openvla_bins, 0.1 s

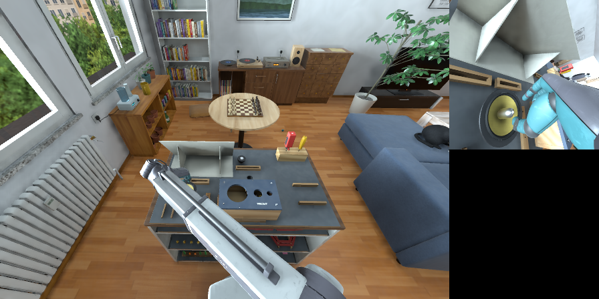R -214 183 890, 21 81 55, 63 -54 56, 21, tips 15 20 122, 15 75 123, 7 36 87, -9 31 78, -19 32 71. Base. Camera 879, 0 -73 -69

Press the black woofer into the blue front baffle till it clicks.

127 133 131 128 128 128 58 128 128 128 128 128 128 128 128 128 128 128 128 128 128 128 128 128 128
